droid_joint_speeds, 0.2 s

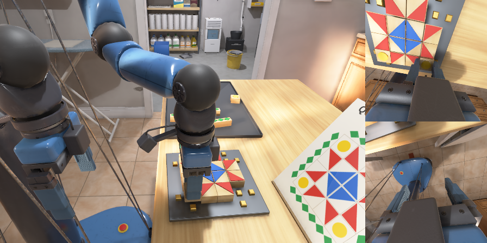R joints 10 -49 144 1 -89 -10, 171 -228 108, 10 0 -99, 0 -100 0, 94. L joints -53 22 72 0 -94 57, 378 -172 47, 0 0 -100, 8 -100 0, 34. Torso joints 802. Base. Camera 348 -501 406, 2 85 -52, 100 -2 1

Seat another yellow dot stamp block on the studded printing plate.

[-0.01, 0.01, 0.00, 0.00, -0.01, 0.01, 0.00, 0.00, 0.01, -0.05, 0.00, 0.04, 0.00, 0.77, 0.000, 0.000, 0.000, 0.00]
